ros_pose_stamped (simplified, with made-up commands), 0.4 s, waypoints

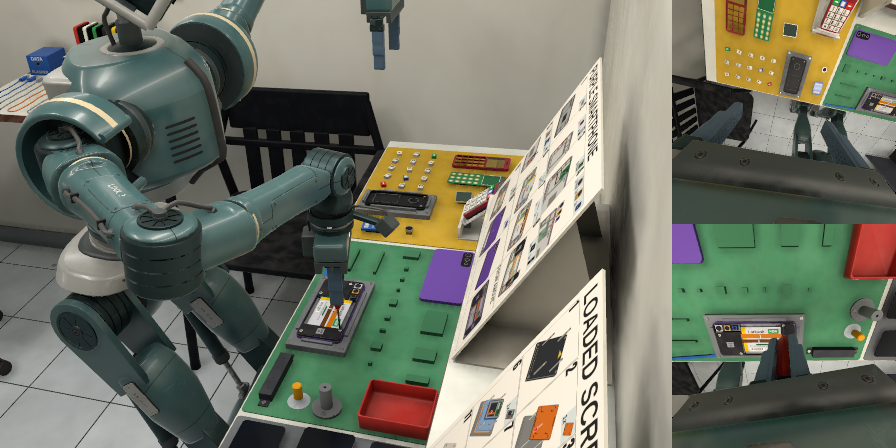R 393 -138 95, 0 0 -100, 22 -98 0, 14. L 365 337 320, 0 0 -100, 0 -100 0, 110. Base. Camera 698 -992 759, -28 81 -51, 95 29 -7
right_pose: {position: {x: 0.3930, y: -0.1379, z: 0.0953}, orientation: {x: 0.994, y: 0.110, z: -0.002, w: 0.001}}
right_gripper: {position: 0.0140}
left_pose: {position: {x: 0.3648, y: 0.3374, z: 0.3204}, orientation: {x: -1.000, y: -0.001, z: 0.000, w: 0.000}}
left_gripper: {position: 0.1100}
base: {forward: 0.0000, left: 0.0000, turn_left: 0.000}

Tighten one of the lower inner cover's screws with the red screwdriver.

right_pose: {position: {x: 0.3932, y: -0.1379, z: 0.0934}, orientation: {x: 0.958, y: -0.287, z: -0.003, w: 0.001}}
right_gripper: {position: 0.0000}
left_pose: {position: {x: 0.3649, y: 0.3375, z: 0.3203}, orientation: {x: -1.000, y: -0.001, z: 0.000, w: 0.000}}
base: {forward: -0.0001, left: 0.0000, turn_left: 0.000}
